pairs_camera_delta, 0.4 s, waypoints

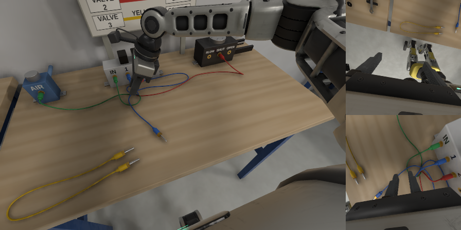R -128 -88 503, -43 62 65, -18 -77 61, 26. L -315 68 51, 0 62 78, 94 -27 21, 110. Base. Head -20 52. Camera 433, 0 -62 -78

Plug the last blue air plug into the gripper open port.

R: position x=+13 y=+21 z=-15 rotation rx=-1.1 ry=-19.4 rz=-22.2 | L: position x=+0 y=+0 z=+0 | base forward=+0 left=+0 turn_left=+0.0
